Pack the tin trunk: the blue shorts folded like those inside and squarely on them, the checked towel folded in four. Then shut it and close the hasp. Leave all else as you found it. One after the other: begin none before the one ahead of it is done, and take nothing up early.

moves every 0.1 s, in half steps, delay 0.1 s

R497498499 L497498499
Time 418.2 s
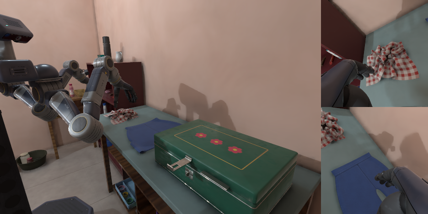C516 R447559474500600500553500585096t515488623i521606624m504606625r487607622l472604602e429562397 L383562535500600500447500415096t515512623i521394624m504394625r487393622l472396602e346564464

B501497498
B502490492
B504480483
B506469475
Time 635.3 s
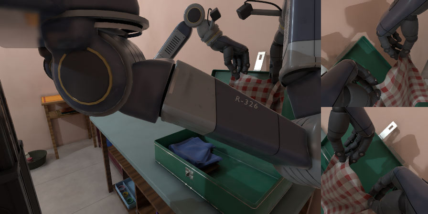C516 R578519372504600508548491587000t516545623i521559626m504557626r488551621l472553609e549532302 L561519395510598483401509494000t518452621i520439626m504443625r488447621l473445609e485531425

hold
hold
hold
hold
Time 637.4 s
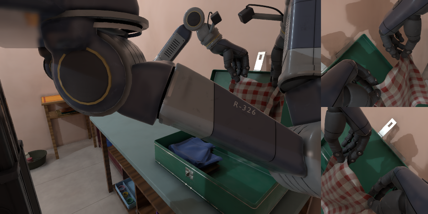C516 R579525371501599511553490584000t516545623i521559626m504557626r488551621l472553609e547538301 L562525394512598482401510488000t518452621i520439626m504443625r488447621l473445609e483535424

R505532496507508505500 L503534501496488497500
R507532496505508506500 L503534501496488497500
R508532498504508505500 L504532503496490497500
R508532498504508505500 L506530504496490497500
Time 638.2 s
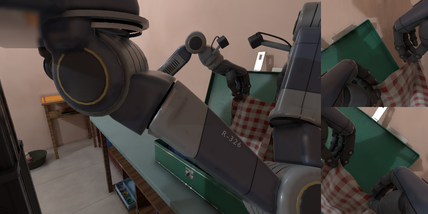C516 R583539371495598520562488578000t517545623i521558626m504557626r488551621l472553609e539550300 L565538395518596480405513473000t518452621i520439626m504443625r488447621l473445609e478546422

R511528508504504503500 L510526511499492498500
R512528507504504503500 L512528510497492499500
R516524510504504503500 L512526512497492499500
R517524512504504503500 L515526513498492496500
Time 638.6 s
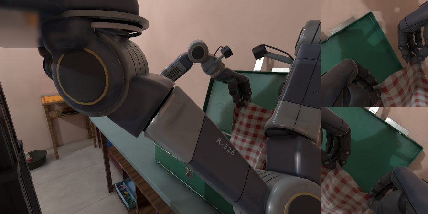C516 R587546373493597523565487575000t517545623i521558626m504557626r488551621l472553609e537554301 L569546397520596480407513466000t518452621i520439626m504443625r488447621l473445609e476549421

R518524514504504503500e496506502 L519526515498492496500
R520524514503504501500 L519524515499494498500
R522524514503504501500 L520522517499494498500
R519522515503504501500t500510496i500489496 L518520518499494498500
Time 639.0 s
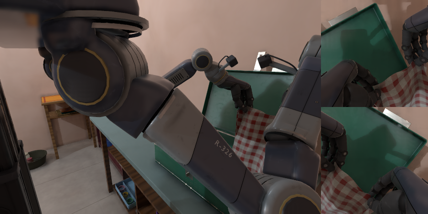C516 R591551376492597525567487573000t517545623i521558626m504557626r488551621l472553609e536555302 L574551400522595480408514462000t518452621i520439626m504443625r488447621l473445609e476550421

R512512510t500508497i500490497 L510512511
hold
hold
hold
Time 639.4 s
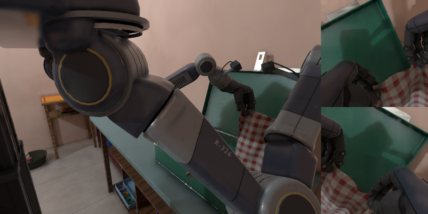C516 R594553378492596526568486572000t517545623i522558626m504557625r488551621l472553609e536555303 L576553402523595480409514460000t518452621i520439626m504443625r488447621l473445609e476550421

R496498500
hold
hold
hold
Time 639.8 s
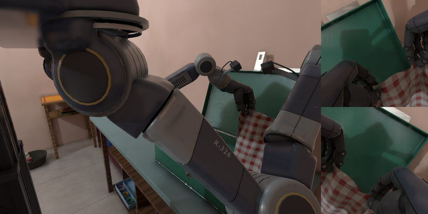C516 R593553378492596526568486572000t517545623i522558626m504557625r488551621l472553609e536555303 L576553402523595480409514460000t518452621i520439626m504443625r488447621l473445609e476550421

hold
hold
hold
hold
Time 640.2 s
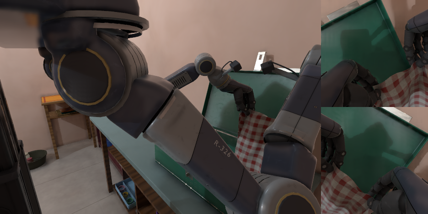C516 R593553378492596526568486572000t517545623i522558626m504557625r488551621l472553609e536555303 L576553402523595480409514460000t518452621i520439626m504443625r488447621l473445609e476550421

hold
hold
hold
hold
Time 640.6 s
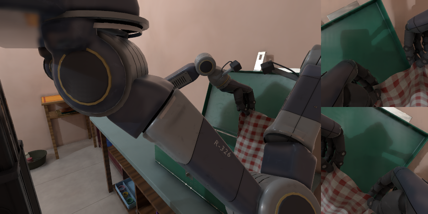C516 R593553378492596526568486572000t517545623i522558626m504557625r488551621l472553609e536555303 L576553402523595480409514460000t518452621i520439626m504443625r488447621l473445609e476550421

hold
hold
hold
hold
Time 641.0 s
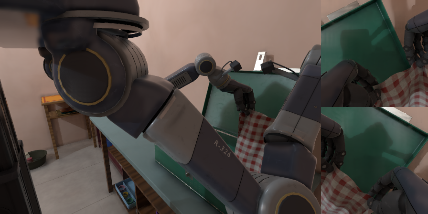C516 R593553378492596526568486572000t517545623i522558626m504557625r488551621l472553609e536555303 L576553402523595480409514460000t518452621i520439626m504443625r488447621l473445609e476550421

hold
hold
hold
hold
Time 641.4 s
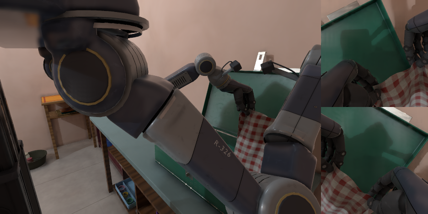C516 R593553378492596526568486572000t517545623i522558626m504557625r488551621l472553609e536555303 L576553402523595480409514460000t518452621i520439626m504443625r488447621l473445609e476550421

hold
hold
hold
hold
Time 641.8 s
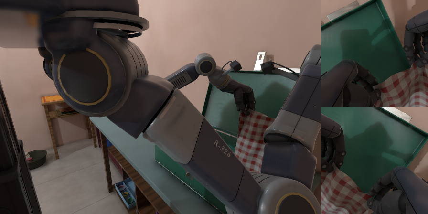C516 R593553378492596526568486572000t517545623i522558626m504557625r488551621l472553609e536555303 L576553402523595480409514460000t518452621i520439626m504443625r488447621l473445609e476550421

R512502512 L512502512
R528508522 L527508523
R531510523 L530510525
R526512521t500512495i498489496m500496498 L524512522
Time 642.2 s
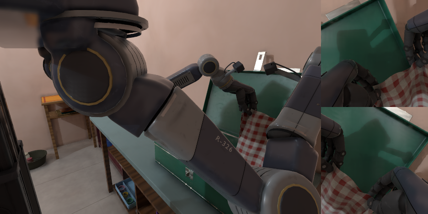C516 R599555382491596526568487572000t517545623i522558626m504557625r488551621l472553609e538553306 L582555406523595480409513460000t518452621i520439626m504443625r488447621l473445609e477548421

R516510514t500510496i499490496 L516510514
R508512507i499490496 L509510509
R502514504t500509497i499491497 L502514504
R498516501 L496516502
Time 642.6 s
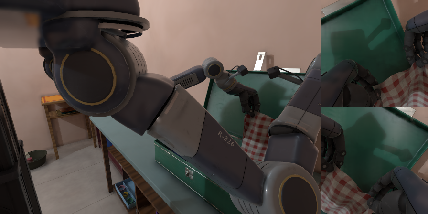C516 R601558383492596526568486572000t517545623i521558626m504556625r488551621l472553609e538553307 L584558407523595480409514460000t518452621i520439626m504443625r488447621l473445609e478547421

R497516499 L496518500
R495518498 L496518500
R495516498i500490496 L493518499
R494514496l500499500 L492514497
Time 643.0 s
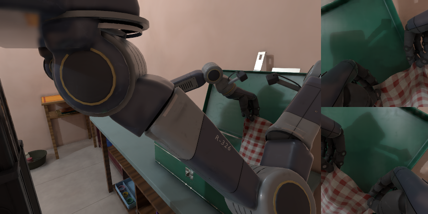C516 R601562383492596526568486572000t517545623i521558626m504556625r488551621l472553609e537555307 L584562407523595480409514460000t518452621i520439626m504443625r488447621l473445609e476549421

R488510495 L488510495
R482506491 L482506491
R475504485 L475504485e487512506
R470504479 L468504480
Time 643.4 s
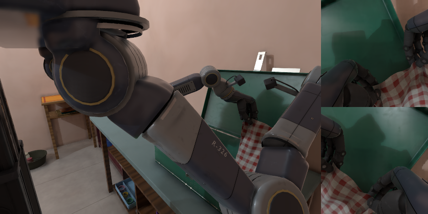C516 R598564381492596526568486572000t517545623i522558626m504556625r488551621l472552609e534558306 L581564405524595480409514460000t518452621i520439626m504443625r488447621l473445609e474552421

R464504476 L463504478
R461504475e477518480 L461504475
R464504476 L464506476
R466506476t500512495i498488496m501495498 L466506476
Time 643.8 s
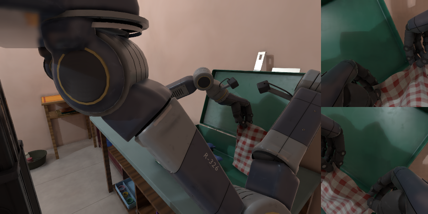C516 R591566376492596526568486572000t517545623i522558626m504556625r488551621l472552609e528563302 L573566400524595480409514460000t518452621i520439626m504443625r488447621l473445609e470557420

R470508479t500510496i499489496m501496498 L468508480
R472510483t500509496i499490496 L469512482
R472514483 L472514483
R472518483 L474516484
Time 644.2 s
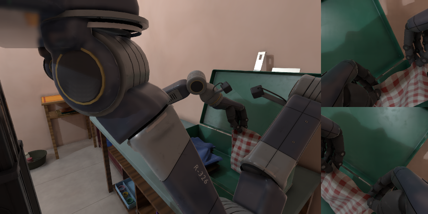C516 R584568371492596526568486572000t517545623i522558626m504556625r488551621l472552609e521567300 L567569395524595480409514460000t518452621i520439626m504443625r488447621l473445609e465562419

R473518482i499490497 L473520482
R477518485 L475518485
R485510492 L484510490
hold
